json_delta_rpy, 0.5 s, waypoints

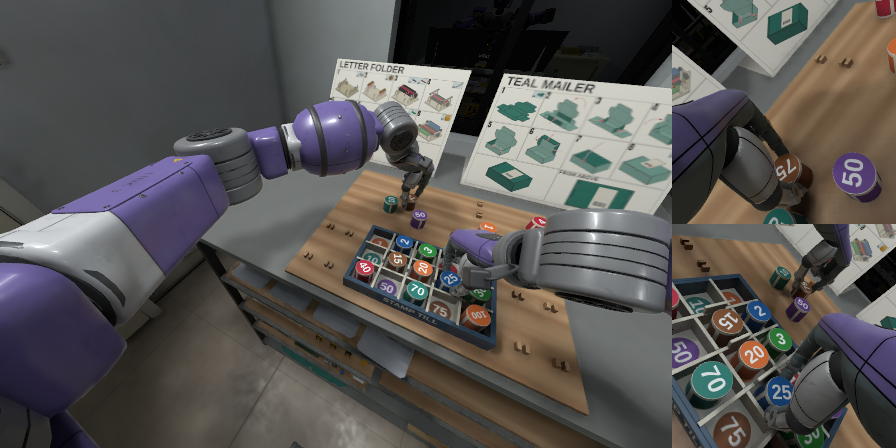R 461 -49 53, 0 0 -100, 91 41 -1, 17, tips 15 24 124, 15 68 125, 6 44 63, -10 42 56. L 674 68 45, 0 0 -100, -90 44 0, 17, tips 15 -23 124, 15 -67 125, 7 -44 72, -10 -40 64. Base. Camera 178 37 399, 64 32 -70, 45 -89 0

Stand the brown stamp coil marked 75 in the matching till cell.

{"right": {"position": {"x": 0.0, "y": 0.1, "z": 3.6}, "rotation": {"roll": 0.0, "pitch": -0.1, "yaw": 0.0}, "grip": 0.22, "thumb": {"thumb_x": 0.0, "thumb_y": -3.5, "thumb_z": 0.2}, "index": {"index_x": -0.3, "index_y": 3.6, "index_z": 0.3}, "middle": {"middle_x": 0.0, "middle_y": 0.1, "middle_z": 0.0}, "ring": {"ring_x": 0.0, "ring_y": -0.6, "ring_z": 0.0}}, "left": {"position": {"x": -0.6, "y": -0.1, "z": 21.4}, "rotation": {"roll": 0.0, "pitch": 0.0, "yaw": -0.2}, "grip": 0.02, "thumb": {"thumb_x": 0.9, "thumb_y": -13.0, "thumb_z": -3.0}, "index": {"index_x": 1.4, "index_y": 10.5, "index_z": -2.8}, "middle": {"middle_x": 0.1, "middle_y": 0.0, "middle_z": -5.2}, "ring": {"ring_x": 0.0, "ring_y": 0.0, "ring_z": -4.3}}, "base": {"forward": 0.0, "left": 0.1, "turn_left": 0.0}}
